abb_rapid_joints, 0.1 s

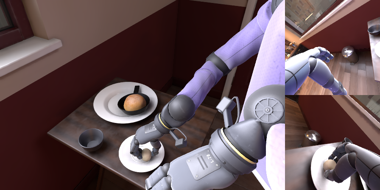R joints 10 39 -36 117 2 -77 61, 417 -259 813, 0 -1 -100, 97 -26 0, 26, tips 16 17 105, 26 59 106, 7 59 106. L joints 57 4 -67 114 18 -115 74, 413 -26 1010, 0 0 -100, -100 0 0, 83, tips 17 11 104, 26 -92 107, 7 -92 107. Torso joints 386. Camera 515 132 1364, -18 -76 -62, -97 24 -2
T_ROB_R: MoveAbsJ [9.8,38.6,-36.0,116.7,1.9,-76.8,61.1], vmax, fine, tool0;
T_ROB_R: g_MoveTo 25.5;
T_ROB_R: Set_thumb [16.3,17.4,105.5];
T_ROB_R: Set_index [26.3,58.6,106.4];
T_ROB_R: Set_middle [7.2,58.6,106.4];
T_ROB_L: MoveAbsJ [57.5,4.3,-67.3,113.9,18.4,-115.3,74.4], vmax, fine, tool0;
T_ROB_L: g_MoveTo 82.6;
T_ROB_L: Set_thumb [16.8,10.8,104.2];
T_ROB_L: Set_index [26.3,-91.8,106.6];
T_ROB_L: Set_middle [7.2,-91.8,106.6];
Set_torso [386.4];

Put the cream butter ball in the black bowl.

T_ROB_R: MoveAbsJ [10.4,39.1,-36.2,117.7,2.6,-77.8,61.3], vmax, fine, tool0;
T_ROB_R: g_MoveTo 10.5;
T_ROB_R: Set_thumb [17.4,28.3,103.6];
T_ROB_R: Set_index [26.3,50.6,104.3];
T_ROB_R: Set_middle [7.2,55.4,105.2];
